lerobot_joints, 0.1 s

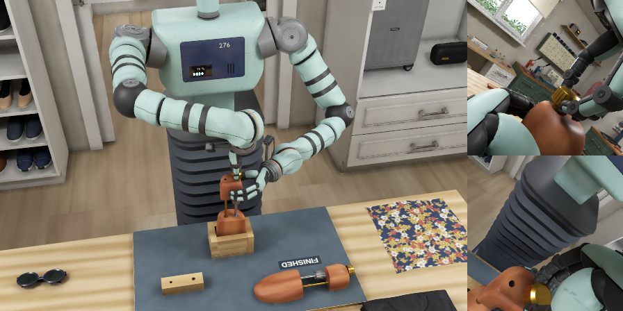R joints 91 23 -77 70 -101 117 35, 421 4 281, 17 -6 -98, -97 16 -18, 20, tips 13 24 104, 21 56 105, 5 57 105. L joints 19 35 -46 109 35 -6 92, 414 -9 231, -1 -100 -4, -100 1 -5, 50, tips 12 -8 104, 17 -71 105, 3 -71 105. Torso joints 436. Base. Camera 1423 -168 1153, -77 13 -62, 17 98 -1
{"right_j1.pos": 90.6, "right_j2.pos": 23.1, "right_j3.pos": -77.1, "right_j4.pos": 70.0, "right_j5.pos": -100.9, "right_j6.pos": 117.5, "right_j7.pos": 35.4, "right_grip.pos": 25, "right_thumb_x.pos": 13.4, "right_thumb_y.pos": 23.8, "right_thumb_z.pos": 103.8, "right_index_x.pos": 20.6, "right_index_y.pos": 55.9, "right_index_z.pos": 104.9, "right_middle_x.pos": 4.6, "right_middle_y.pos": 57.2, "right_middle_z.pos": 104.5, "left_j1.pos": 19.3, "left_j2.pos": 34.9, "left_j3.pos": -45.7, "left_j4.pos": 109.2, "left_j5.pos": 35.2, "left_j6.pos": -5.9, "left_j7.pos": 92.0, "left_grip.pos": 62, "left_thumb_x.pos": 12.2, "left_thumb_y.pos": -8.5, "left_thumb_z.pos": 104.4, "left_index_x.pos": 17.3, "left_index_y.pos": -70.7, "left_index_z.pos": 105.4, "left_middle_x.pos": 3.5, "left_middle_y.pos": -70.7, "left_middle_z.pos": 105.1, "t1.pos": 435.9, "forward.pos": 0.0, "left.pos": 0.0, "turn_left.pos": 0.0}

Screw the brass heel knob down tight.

{"right_j1.pos": 83.8, "right_j2.pos": 27.7, "right_j3.pos": -68.5, "right_j4.pos": 77.4, "right_j5.pos": -102.0, "right_j6.pos": 107.0, "right_j7.pos": 66.3, "right_grip.pos": 6, "right_thumb_x.pos": 15.5, "right_thumb_y.pos": 45.8, "right_thumb_z.pos": 95.8, "right_index_x.pos": 18.6, "right_index_y.pos": 42.9, "right_index_z.pos": 100.9, "right_middle_x.pos": 4.6, "right_middle_y.pos": 45.2, "right_middle_z.pos": 100.5, "left_j1.pos": 19.4, "left_j2.pos": 34.8, "left_j3.pos": -45.8, "left_j4.pos": 109.2, "left_j5.pos": 35.2, "left_j6.pos": -6.1, "left_j7.pos": 92.0, "left_grip.pos": 43, "left_thumb_x.pos": 14.3, "left_thumb_y.pos": -20.4, "left_thumb_z.pos": 103.4, "left_index_x.pos": 17.2, "left_index_y.pos": -63.2, "left_index_z.pos": 105.3, "left_middle_x.pos": 3.3, "left_middle_y.pos": -64.0, "left_middle_z.pos": 104.0, "t1.pos": 436.0, "forward.pos": 0.1, "left.pos": 0.1, "turn_left.pos": 0.0}
